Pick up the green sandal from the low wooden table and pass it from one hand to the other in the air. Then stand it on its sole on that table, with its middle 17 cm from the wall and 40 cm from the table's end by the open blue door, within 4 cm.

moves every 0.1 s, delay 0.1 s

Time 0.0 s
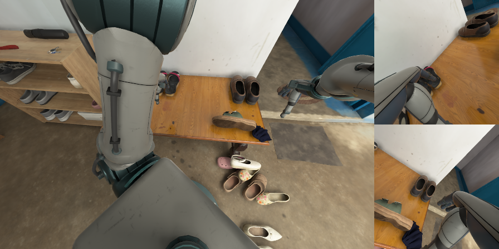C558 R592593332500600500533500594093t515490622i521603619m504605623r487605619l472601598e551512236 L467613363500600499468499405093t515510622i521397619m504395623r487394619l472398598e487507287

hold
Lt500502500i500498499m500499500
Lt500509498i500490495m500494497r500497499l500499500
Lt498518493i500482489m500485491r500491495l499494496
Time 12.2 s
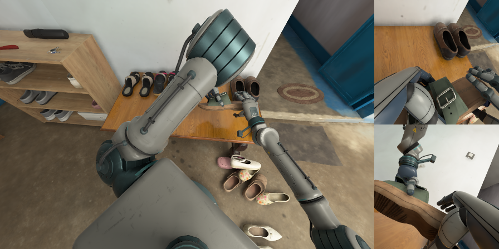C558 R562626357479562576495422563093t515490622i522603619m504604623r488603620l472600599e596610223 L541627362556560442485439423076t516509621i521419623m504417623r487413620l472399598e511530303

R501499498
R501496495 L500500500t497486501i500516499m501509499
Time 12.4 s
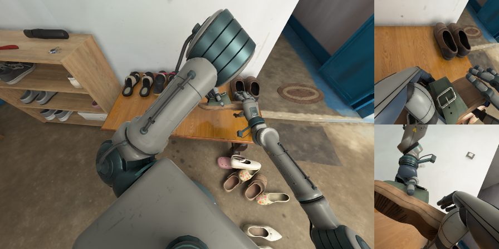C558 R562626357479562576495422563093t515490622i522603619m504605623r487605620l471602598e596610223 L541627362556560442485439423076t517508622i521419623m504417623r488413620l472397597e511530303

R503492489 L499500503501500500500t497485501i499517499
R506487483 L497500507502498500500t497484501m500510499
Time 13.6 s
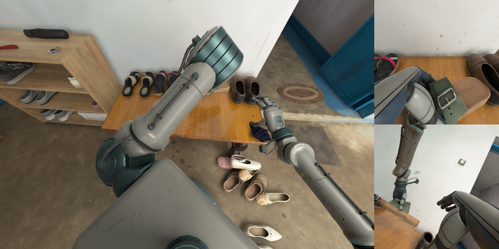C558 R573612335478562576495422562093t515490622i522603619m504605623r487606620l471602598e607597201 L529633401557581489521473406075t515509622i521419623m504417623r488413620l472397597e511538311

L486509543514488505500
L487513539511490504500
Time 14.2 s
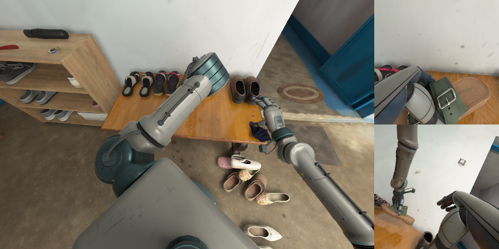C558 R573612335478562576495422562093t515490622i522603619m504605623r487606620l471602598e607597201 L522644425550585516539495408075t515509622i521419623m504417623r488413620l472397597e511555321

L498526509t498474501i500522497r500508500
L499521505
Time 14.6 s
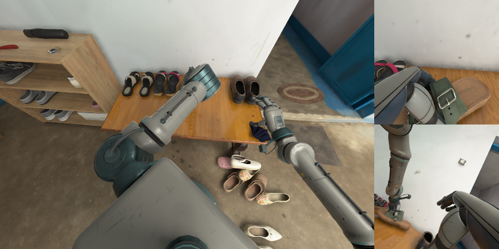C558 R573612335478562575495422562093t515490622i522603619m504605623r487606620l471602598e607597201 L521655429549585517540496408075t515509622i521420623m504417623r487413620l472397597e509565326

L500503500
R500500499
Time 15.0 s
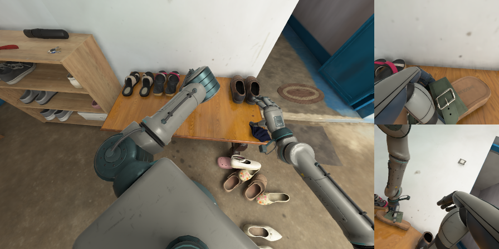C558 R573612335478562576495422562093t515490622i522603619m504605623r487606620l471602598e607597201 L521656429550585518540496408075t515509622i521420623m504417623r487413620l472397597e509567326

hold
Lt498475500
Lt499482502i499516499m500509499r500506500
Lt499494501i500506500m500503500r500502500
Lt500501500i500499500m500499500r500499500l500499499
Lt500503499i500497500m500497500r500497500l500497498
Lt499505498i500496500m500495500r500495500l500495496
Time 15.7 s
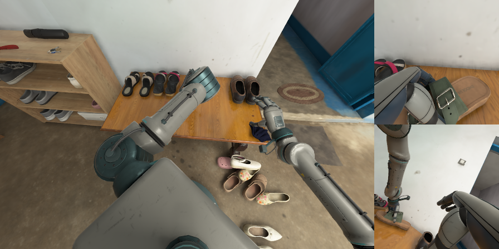C558 R573612335478562576495422562093t515490622i522603619m504605623r487606620l471602598e607597201 L521656429550585518540496408078t516510622i521418623m504416623r487412620l472397597e509567326

Lt499512494i500475494m500479499r500482499l499487490
Lt502521488i500466486m500469491r500473492l497485487
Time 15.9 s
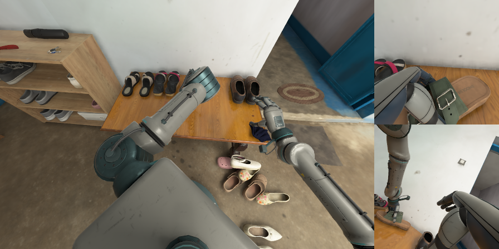C558 R573612335478562576495422562093t515490622i522603619m504605623r487606620l471602598e607597201 L521656429549585518540496408083t515512621i521415623m504413623r487410620l472394595e509567326

Lt499522485i500463479m500463482r500464480
Lt499513488m500476484l498494493
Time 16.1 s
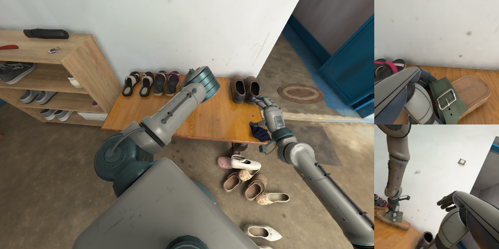C558 R573612335478562576495422562093t515490622i522603619m504605623r487606620l471602598e607597201 L521656429549585518540496408093t516525616i521394618m504395621r487394618l471384587e509567326

Lt498506492i500488490l499496494
Li500495495m500494495r500496496l499496495
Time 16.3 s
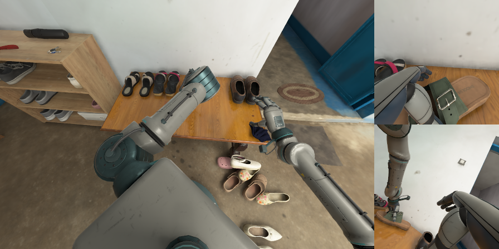C558 R573612335478562576495422562093t515490622i522603619m504605623r487606620l471602598e607597201 L521656429549585518540496408093t515536606i521374604m504374608r487372604l469380582e509567326

Lt499501498
Lt500501498m500498498
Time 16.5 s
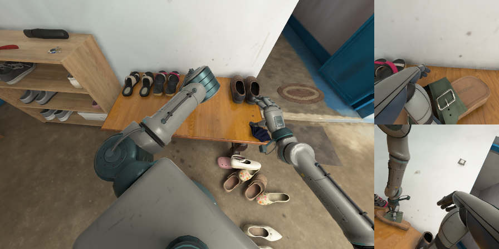C558 R573612335478562576495422562093t515490622i522603619m504605623r487606620l471602598e607597201 L521656429549585518540496408093t514537605i521370600m504370605r487368600l468377578e509567326

hold
hold
L498497500t501502498
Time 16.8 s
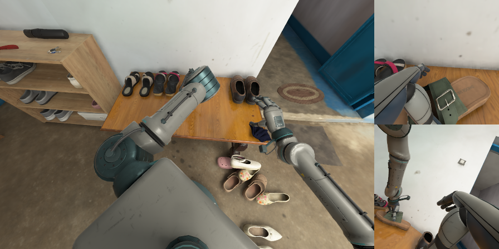C558 R573612335478562576495422562093t515490622i522603619m504605623r487606620l471602598e607597201 L521656429549585518540496408093t514537605i521369599m504368603r487368600l468376576e509567326

L495492499
L492485497t501501498e505490494
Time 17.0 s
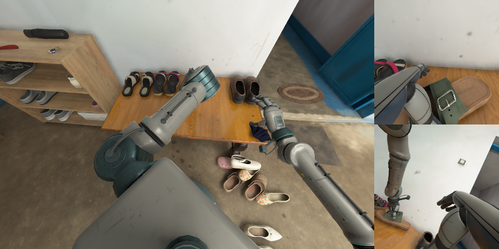C558 R573612335478562576495422562093t515490622i522603619m504605623r487606620l471602598e607597201 L520655429549585518540496409093t514537605i521369599m504368603r487368600l468376576e509566326

L488478495t501500500
L483470492
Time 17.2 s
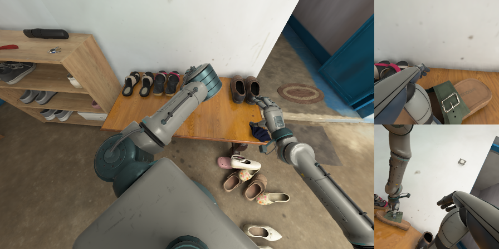C558 R573612335478562576495422562093t515490622i522603619m504605623r487606620l471602598e607597201 L518651428549585518540496408093t514537605i521369599m504368603r487368600l468376576e510564325

L479465490
L478462488
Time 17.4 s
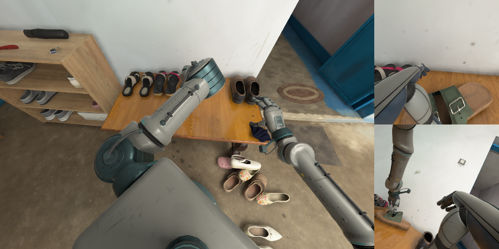C558 R573612335478562576495422562093t515490622i522603619m504605623r487606620l471602598e607597201 L514644426550585518540496409093t515537605i521369599m504368603r487368600l468376576e510559323

L478462486e500469487
L479465486e500473487
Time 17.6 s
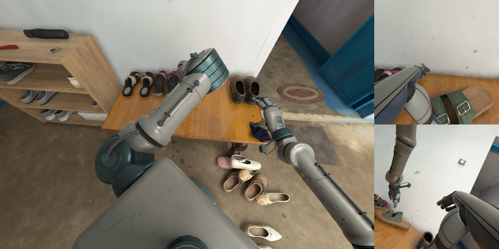C558 R573612335478562576495422562093t515490622i522603619m504605623r487606620l471602598e607597201 L509636423550585518540496409093t515537605i521369599m504368603r487368600l468376576e510552321

L483470488
L488480492
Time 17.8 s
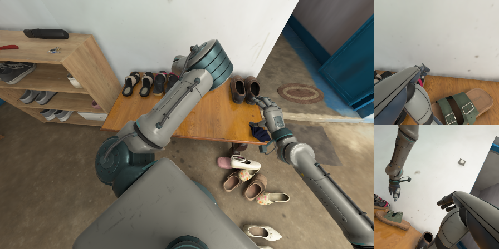C558 R573612335478562576495422562093t515490622i522603619m504605623r487606620l471602598e607597201 L505629420550585518540496409093t515537605i521369599m504368603r487368600l468376576e511546318

L493488495
L497494498
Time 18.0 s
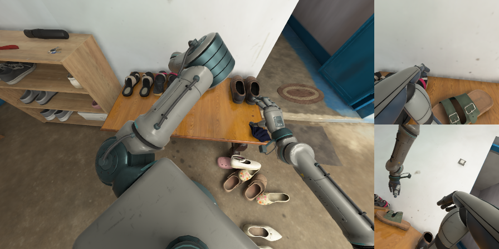C558 R573612335478562576495422562093t515490622i522603619m504605623r487606620l471602598e607597201 L502625419550585518540496409093t515537605i521369599m504368603r487368600l468376576e510542316

hold
hold
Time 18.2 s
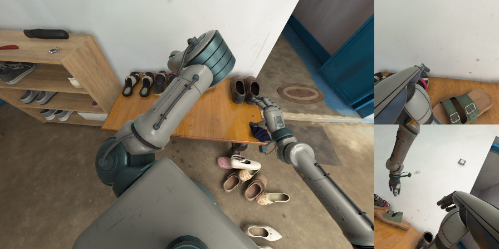C558 R573612335478562576495422562093t515490622i522603619m504605623r487606620l471602598e607597201 L502624418550585518540496409093t515537605i521369599m504368603r487368600l468376576e510541316

hold
hold
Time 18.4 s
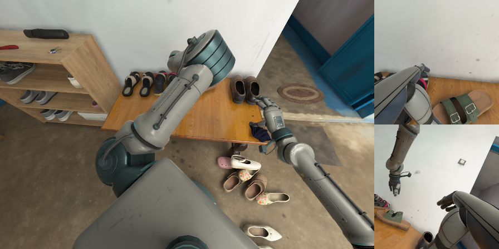C558 R573612335478562576495422562093t515490622i522603619m504605623r487606620l471602598e607597201 L502624418550585518540496409093t515537605i521369599m504368603r487368600l468376576e509541316

hold
hold
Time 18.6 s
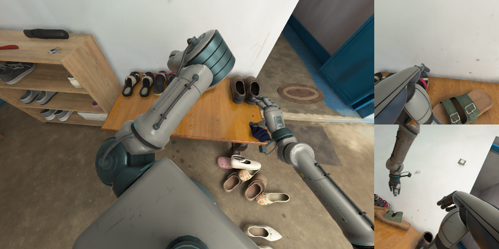C558 R573612335478562576495422562093t515490622i522603619m504605623r487606620l471602598e607597201 L502624418550585518540496409093t515537605i521369599m504368603r487368600l468376576e509541316

hold
hold
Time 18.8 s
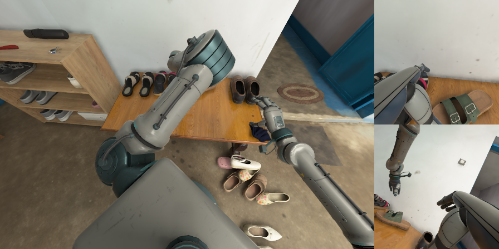C558 R573612335478562576495422562093t515490622i522603619m504605623r487606620l471602598e607597201 L502624418550585518540496409093t515537605i521369599m504368603r487368600l468376576e509541316

done
